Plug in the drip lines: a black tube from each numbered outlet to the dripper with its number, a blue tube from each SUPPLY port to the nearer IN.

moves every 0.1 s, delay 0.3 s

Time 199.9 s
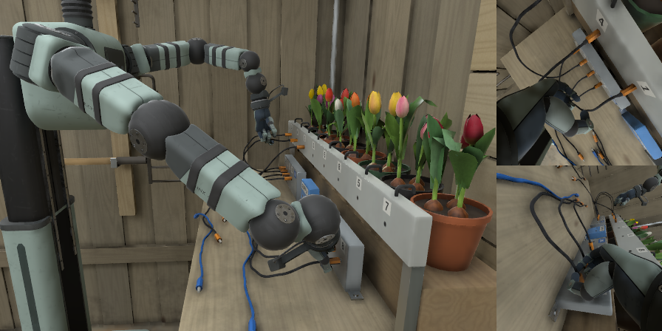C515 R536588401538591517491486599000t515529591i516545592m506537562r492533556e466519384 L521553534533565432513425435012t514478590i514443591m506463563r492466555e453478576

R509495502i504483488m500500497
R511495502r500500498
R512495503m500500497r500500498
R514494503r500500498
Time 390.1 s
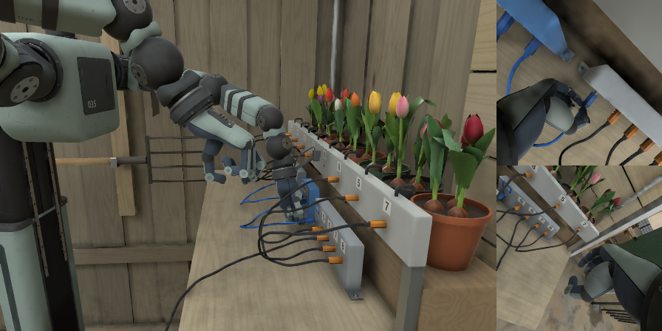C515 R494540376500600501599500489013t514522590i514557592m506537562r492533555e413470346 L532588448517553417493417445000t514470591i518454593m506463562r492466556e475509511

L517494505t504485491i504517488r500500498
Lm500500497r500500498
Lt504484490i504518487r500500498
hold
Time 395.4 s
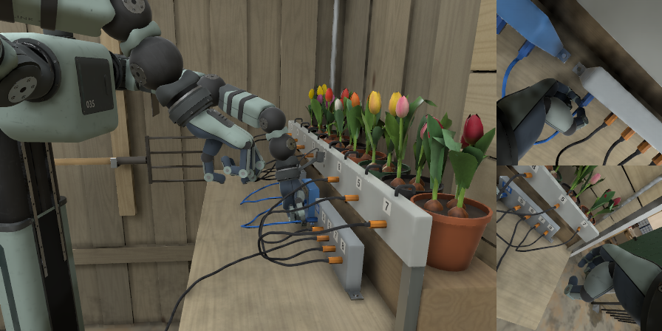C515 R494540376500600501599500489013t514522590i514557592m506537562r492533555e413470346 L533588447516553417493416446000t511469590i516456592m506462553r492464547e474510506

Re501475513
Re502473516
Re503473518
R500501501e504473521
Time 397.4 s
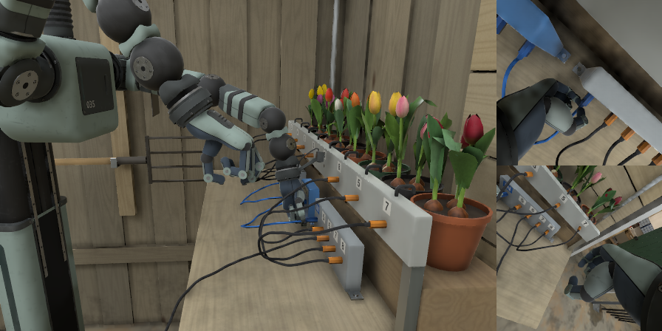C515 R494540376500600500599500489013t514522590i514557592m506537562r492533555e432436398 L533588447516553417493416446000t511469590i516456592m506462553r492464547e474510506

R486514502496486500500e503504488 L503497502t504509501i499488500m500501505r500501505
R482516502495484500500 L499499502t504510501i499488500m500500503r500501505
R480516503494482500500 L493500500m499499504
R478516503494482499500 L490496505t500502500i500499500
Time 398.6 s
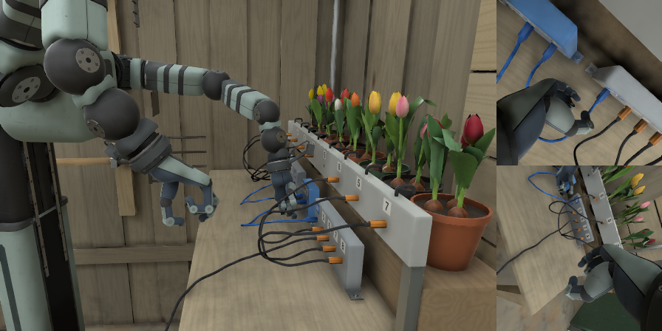C515 R477557377508598483587501548013t514522590i514557592m506537562r492533555e440446387 L527584453513555418490418444013t514478591i514443592m505463563r492466556e475505520

R484520504495481496500 L481476513509516499500
R485520504496481496500 L482474514509516499500
R486520504496482495500 L484473514510516499500e498477502
R486520504496482495500 L485472514510516498500e498479500
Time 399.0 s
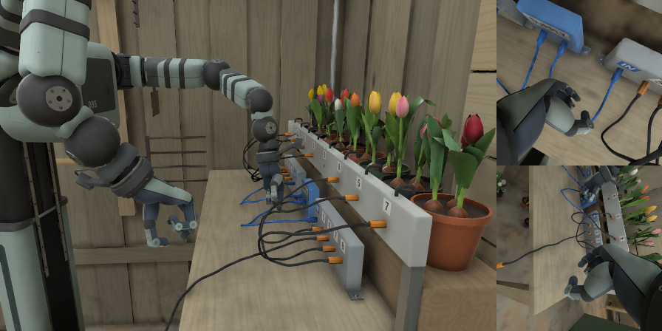C515 R470565377517596480572502570013t514522590i514557592m506537562r492533555e441453378 L516579456494566425476426437013t514478591i514443592m505463563r492466556e476497522

R486521504496482495500 L486473514509516497500e497478502
R487521504497482495500 L487475516508516497500e495472502
R488523504497481495500 L486478518509516496500e493470503
R489522505498481494500 L487478520509515495500e492472505
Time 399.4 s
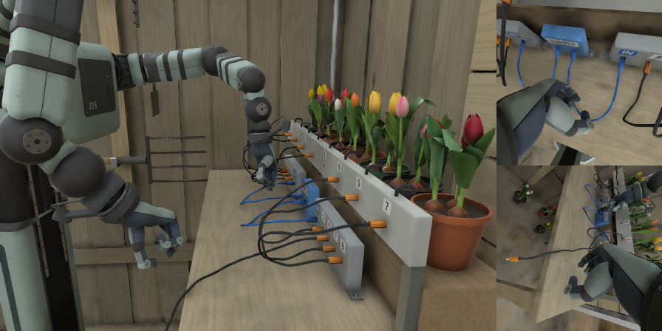C515 R464575379529594481550502586013t514522590i514557592m506537562r492533555e442464370 L509568462480576439459436434013t514478591i514443592m505463563r492466556e475487524

R489523505498482494500 L488481522508515495500e490472507
R489523504498482495500 L489483524508516495500e489474509
R489523504499482495500 L489485526508516495500e489478513
R490524504500482494500 L489487528507516494500e490484517
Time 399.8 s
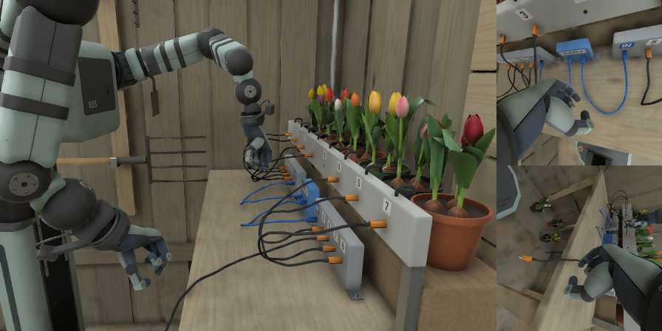C515 R459584381541590487525503597013t514522590i514557592m506537562r492533555e444475364 L504558470472585455441448439013t514478591i514443592m505463563r492466556e472475526

R490525504499482494500 L489488529506516494500
R492524503500482494500 L490489530506515493500
R495523502500482494500 L490489530506515492500
R498522501500483495500 L489489530506516492500
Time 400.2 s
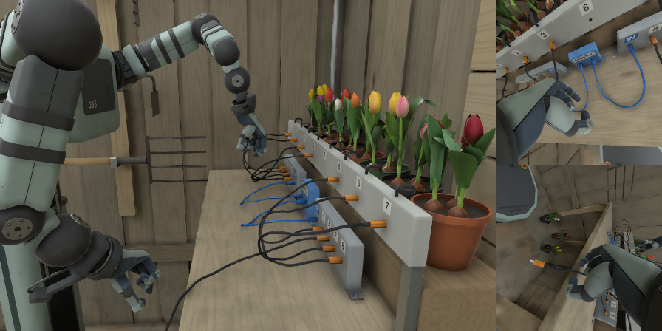C515 R455595382550587499498503600013t514522590i514557592m506537562r492533555e444488361 L499552481471591471423460450013t514478591i514443592m505463563r492466556e467465532

R501521500501483495500 L489489530505516492500
R502518500501486496500 L490489530504516492500
R501513500501490497500 L489489530504516492500
R500507500500494498500 L489489531504516492500e476507539
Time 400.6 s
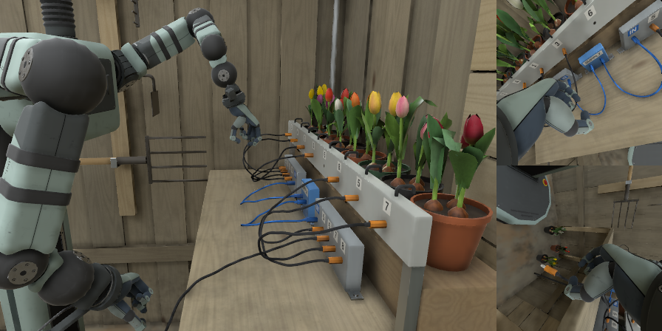C515 R453605383556582513472504596013t514522590i514557592m506537562r492533555e445501361 L495547494476596486410473467013t514478591i514443592m505463563r492466556e461460543

R499503500500497499500 L489489531503515491500
L490490529502514491500
L490491526502513492500
L492493520501511494500
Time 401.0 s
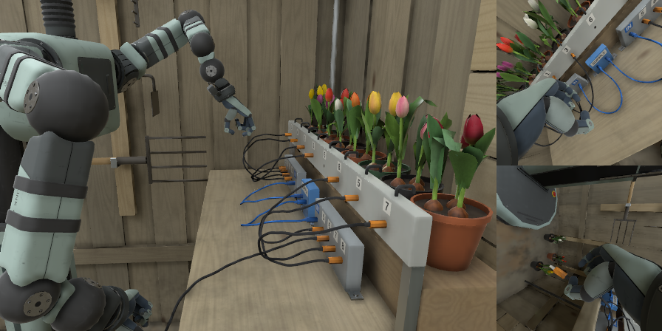C515 R454611383556579524457504590013t514522590i514557592m506537562r492533555e444508361 L491543507486599496402486488013t514478591i514443592m505463563r492466556e451460559

L495496512501507496500
L497498506501504498500
hold
L499499500
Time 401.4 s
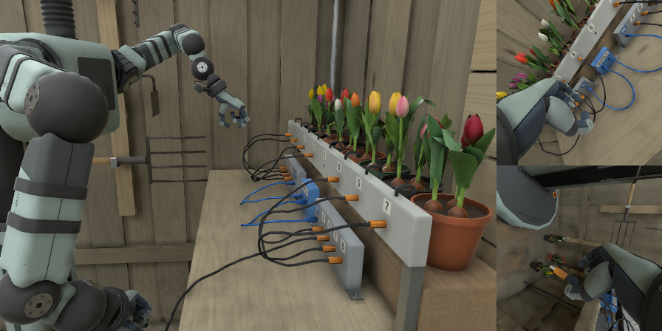C515 R454611384556579524456504590013t514522590i514557592m506537562r492533555e444509361 L488539518498600500400498507013t514478591i514443592m505463563r492466556e438468575

hold
hold
hold
hold
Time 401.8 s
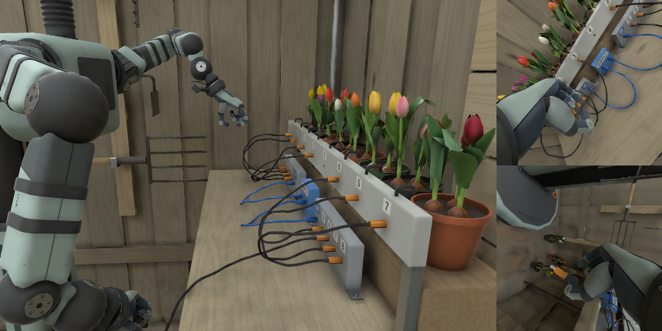C515 R454611383556579524456504590013t514522590i514557592m506537562r492533555e444509361 L488539519500600501401500511013t514478591i514443592m505463563r492466556e435470578

R501500500
hold
hold
hold
R500501501499503499500
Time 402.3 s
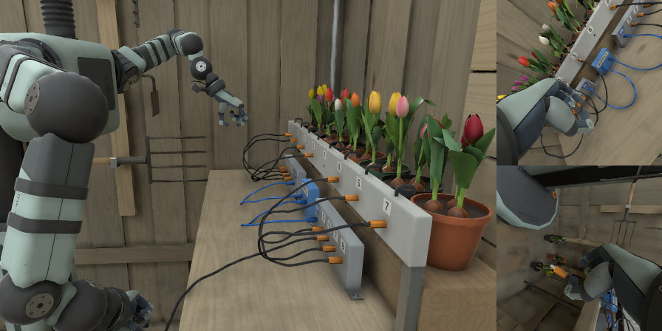C515 R455612384556579524456504590013t514522590i514557592m506537562r492533555e444509361 L488539519500600501401500511013t514478591i514443592m505463563r492466556e435470578

R501503502499507498500
R502505504498511497500
R503507505497513497500
R503507505497514497500
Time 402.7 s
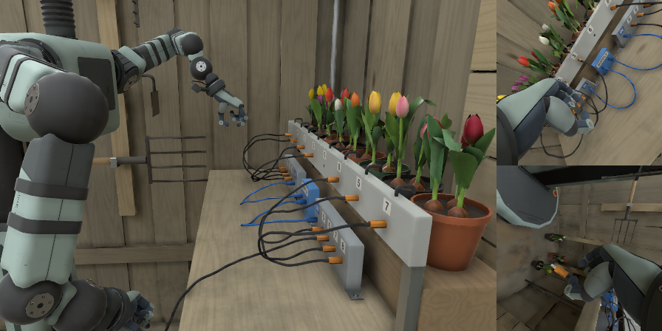C515 R455612384558579522459505591013t514522590i514557592m506537562r492533555e444509361 L488539519500600501401500511013t514478591i514443592m505463563r492466556e435470578

R503507504498513497500
R504507503498509498500
R505506502499506499500
R506507502
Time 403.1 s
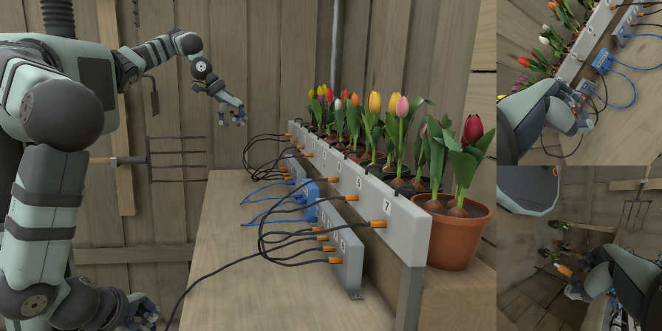C515 R457615385564577507477510597013t514522590i514557592m506537562r492533555e443511360 L488539519500600501401500511013t514478591i514443592m505463563r492466556e435470578

R506508501t500501500i500498500
R505506500t500504500i501495500
Ri501495500
Rt500504500i501495500
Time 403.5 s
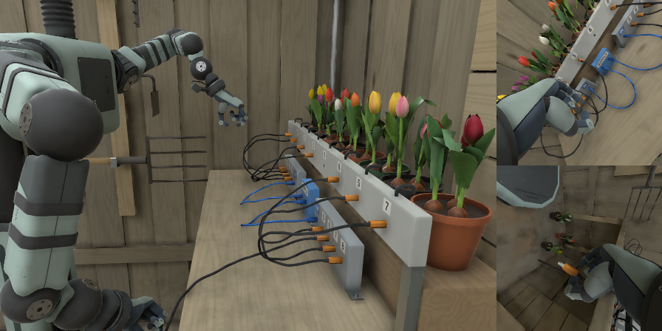C515 R459618386565576502484511598013t514522590i514557592m506537562r492533555e442514361 L488539519500600501401500511013t514478591i514443592m505463563r492466556e435470578

Ri500495500
Rt500502500i500495500
Rt500502500i500495500
Rt500502498i501497498
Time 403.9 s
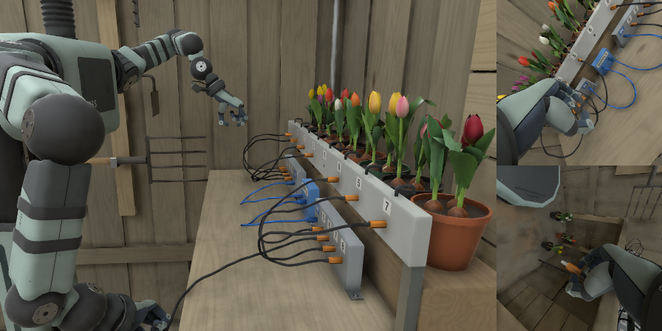C515 R460620386565576502484511598006t515526591i515551592m506537562r492533555e442515361 L488539519500600501401500511013t514478591i514443592m505463563r492466556e435470578

Rt501506496i502493495m500500497r500500498
Rt501510494i502491493
Rr500500497
Rt501511496i501490495m500500497
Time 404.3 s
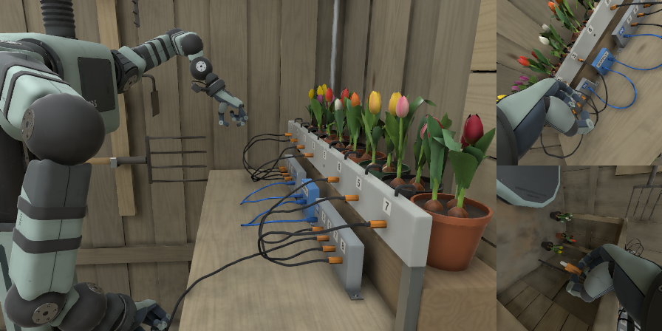C515 R460620386565576502484511598003t514526590i516548592m506537562r492533555e442515361 L488539519500600501401500511013t514478591i514443592m505463563r492466556e435470578

Rt501510496r500500498
Rm500500497r500500498
Rt502510496r500500498
R499498500t503513494i496490494m500500498r500500498
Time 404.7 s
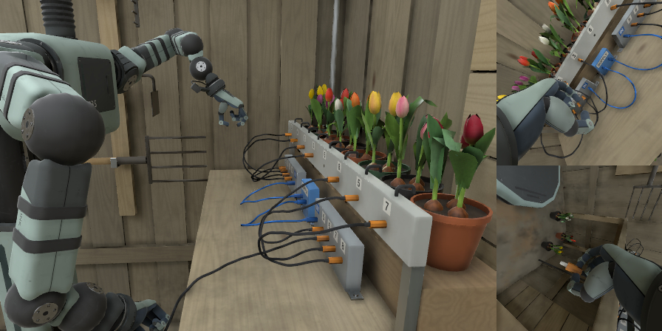C515 R460620386565576502484511598001t514528589i520546591m506537558r492533552e442515361 L488539519500600501401500511013t514478591i514443592m505463563r492466556e435470578

R497489501t505521487i497484488m500500498r500501498
R496480501500501500500t505525483i500478482m500500498
R496479503500505503500t506525483i505476480r500501498
R497483504500509506500t505521486i505480483m500500499
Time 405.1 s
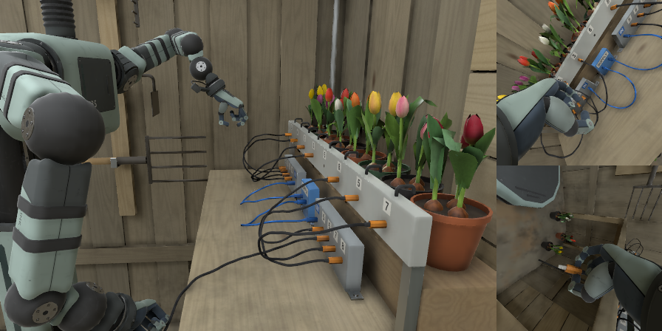C515 R460619386565576502484511598001t513528589i518547591m506537555r492534550e442515361 L488539519500600501401500511013t514478591i514443592m505463563r492466556e435470578

R498484506501512509500t505522485i505479482r500501499
R498484508502514511500t505523483i505479480r500501499
R498484508502515512500t506524481i506478478r500501499
R499484508503515511500t506523482i506479479
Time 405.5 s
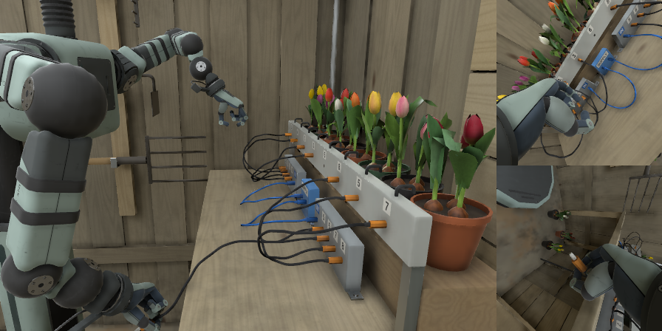C515 R459611387560580496493511599000t514534589i516541590m506537553r492535548e444506361 L488539519500600501401500511013t514478591i514443592m505463563r492466556e435470578

R499485508504516511500t505522484i505480481
R498485507504516511500i505480480m500501500
R498485507504515511500t506523483
R499485507505515510500t506523482i506479479
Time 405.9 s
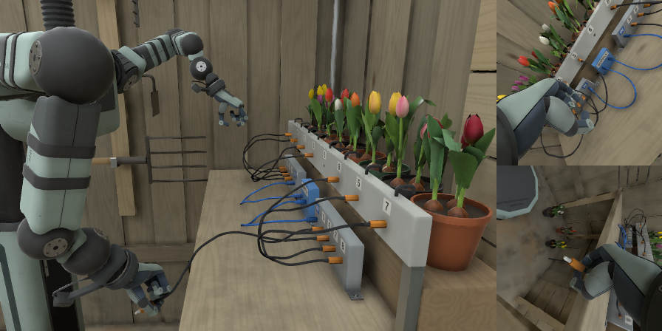C515 R458604390544589487514507599000t513534590i516541591m506537553r492536547e447496363 L488539520500600501401500511013t514478591i514443592m505463563r492466556e435470578

R500485508506515510500t506523481i506478478
R500486508507515509500t506524480i506478477
R500487508507516509500
R500488508508516509500i506477476
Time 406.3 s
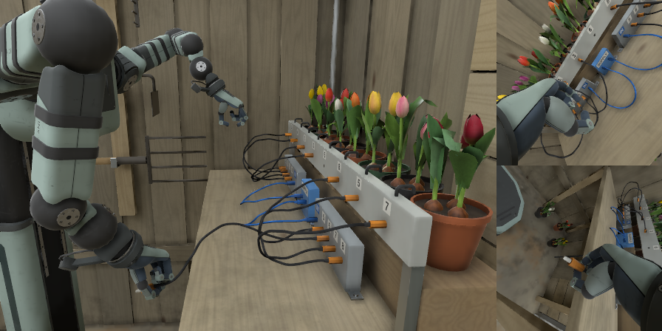C515 R457599393526595485536505593000t513535590i516541592m506538553r492536547e448487365 L488539520500600501401500511013t514478591i514443592m505463563r492466556e435470578

R502487510508515508500t506525479
R502487512508515507500
R501491509505510505500
hold
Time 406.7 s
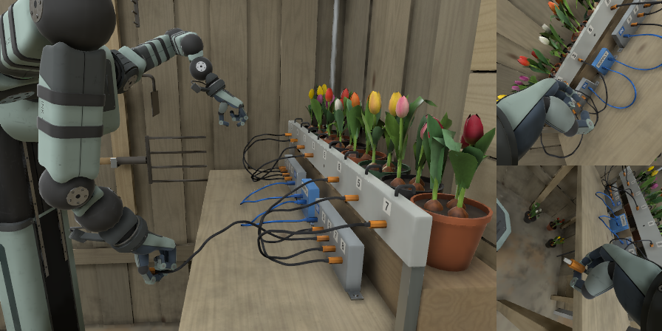C515 R457593396510599491556501583000t513535590i516541592m506538553r492536547e447480366 L488539520500600501401500511013t514478591i514443592m505463563r492466556e435470578

Ri507477475
hold
hold
R499499500
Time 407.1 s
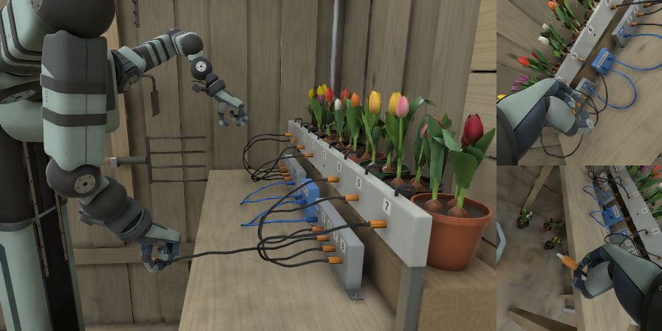C515 R458590400504600496565501576000t513535590i516541592m506538553r492536547e447477367 L488539520500600501401500511013t514478591i514443592m505463563r492466556e435470578

hold
hold
hold
hold
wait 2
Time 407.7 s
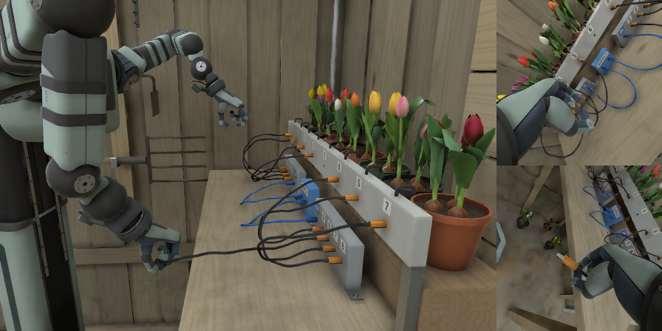C515 R458590400504600496565500576000t513535590i516541592m506538553r492536547e447477367 L488539520500600501401500511013t514478591i514443592m505463563r492466556e435470578

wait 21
R499498509502503502500
R500497519505506505500t506522483i506479480
R501495529507508507500t505518487i505482484
R501494534509509509500t504516489i504484486
R502494537510510509500t504514491i504485488
R502495537510510508500t503513492i503486489
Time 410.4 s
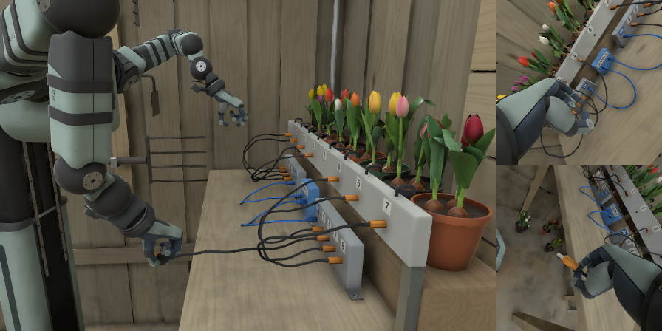C515 R458590405499600501570500572000t513535590i516541592m506538553r492536547e448476369 L488539519500600501401500511013t514478591i514443592m505463563r492466556e435470578

R502495536510510508500t503512493i503487490
R503496535510510507500i503488490
R505497535508509504500t503511493i503488491
R506499536505508502500t503511494i503489491
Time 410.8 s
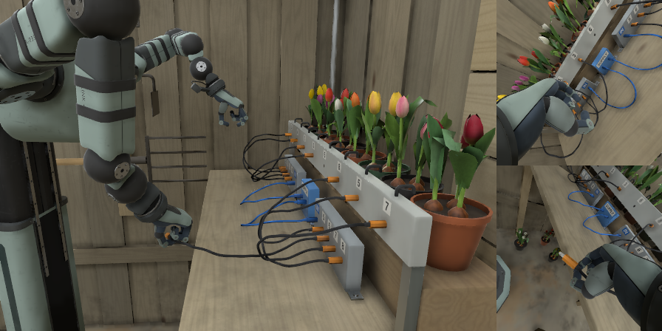C515 R459587421487598516579500561000t513535590i516541592m506538553r492536547e452476375 L488539520500600501401500511013t514478591i514443592m505463563r492466556e435470578

R507500537503508502500i503489492
R508500537502508501500
R509501536502508501500t503510494
R510502535502508501500
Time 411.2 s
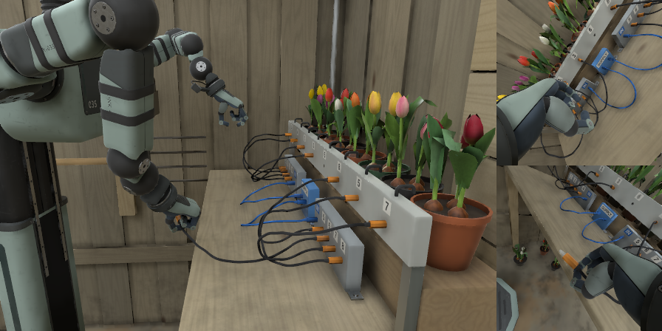C515 R462587439484595528588500548000t513535590i516541592m506538553r492536547e458479386 L488539520500600501401500511013t514478591i514443592m505463563r492466556e435470578

R510503535502509501500
R511504534502509500500
R511505530502507500500
R511506525502506501500
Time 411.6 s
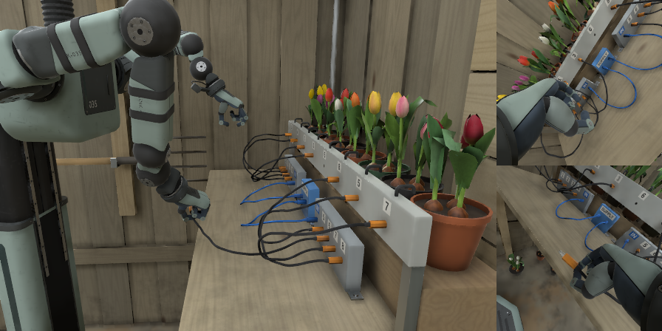C515 R466587453486594532592500539000t513535590i516541592m506538553r492536547e462480397 L488539520500600501401500511013t514478591i514443592m505463563r492466556e435470578

R511508522502507501500
R511509521502507500500
R511509520502506500500
R512509519502505500500
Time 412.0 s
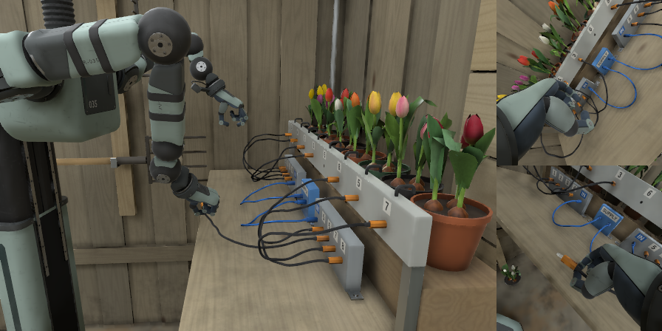C515 R471590466489593536596501529000t513535590i516541592m506538553r492536547e464483409 L488539520500600501401500511013t514478591i514443592m505463563r492466556e435470578

R510510517501505500500
R508511513501504500500
R504512507
R500512502t503510495i502490493
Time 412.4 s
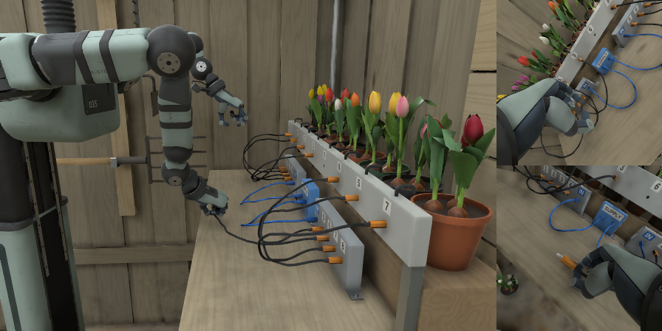C515 R477594475492592539598500520000t513535590i516541592m506538553r492536547e465489416 L488539520500600501401500511013t514478591i514443592m505463563r492466556e435470578

R499507499t502504497i501496495m500500501r500500502
Rt501493500i499509499m500498504r500498505
Rt501486501i498517500m500498509r500497506
Rt500485502i497516501m500498507r500498506
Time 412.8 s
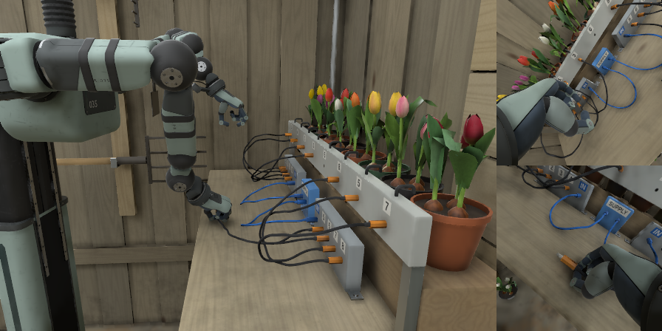C515 R479600478493591540598500517000t513534590i517541592m506538553r492536547e465495419 L488539520500600501401500511013t514478591i514443592m505463563r492466556e435470578

Rt500488502m499500505r500500505
Rt500492500r500501503
Rt499494500m500501501
Rt499496500
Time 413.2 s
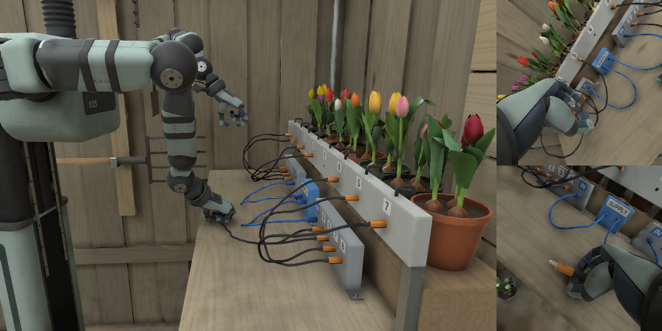C515 R479600478493591540598500517011t514523590i515557592m506536561r492533554e465495419 L488539520500600501401500511013t514478591i514443592m505463563r492466556e435470578

hold
Rt500502500i500498499r500500499
R499499499t500507499i501494498m500500498r500500497
Rt500510497i501491496m500500497
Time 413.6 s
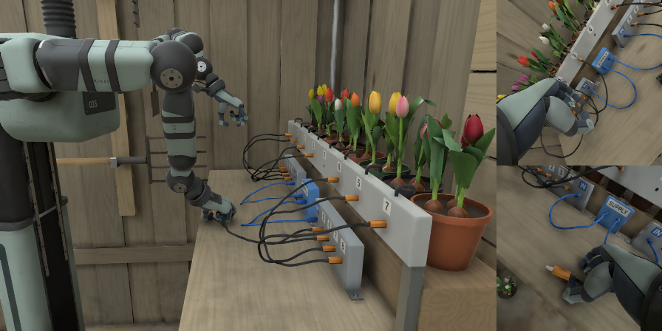C515 R479600478493591540598500517018t514517590i514559592m505537562r492534556e465495419 L488539520500600501401500511013t514478591i514443592m505463563r492466556e435470578

Rt500501500i500503501m500500501r500500501
Ri499506502m500500502
hold
Rt500498501
